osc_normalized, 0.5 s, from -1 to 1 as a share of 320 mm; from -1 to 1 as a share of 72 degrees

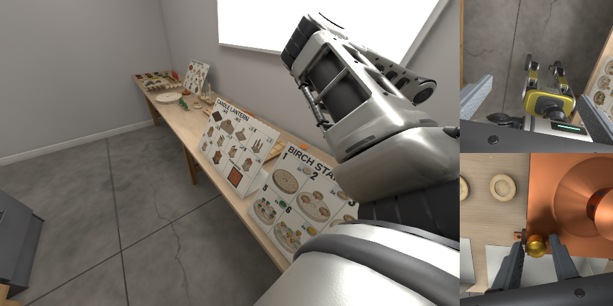R 172 -603 1045, 0 0 -100, -95 -31 0, 34. L 305 152 1414, 0 0 -100, 0 -100 0, 110. Base. Head -35 40. Camera 110 -49 1371, 63 -44 -64, -57 -82 0

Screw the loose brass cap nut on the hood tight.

[0.000, 0.000, -0.001, 0.001, 0.000, 0.832, 0.39, 0.000, 0.000, 0.000, 0.000, 0.000, 0.000, -1.00, 0.000, 0.000, 0.000, 0.000, 0.000]
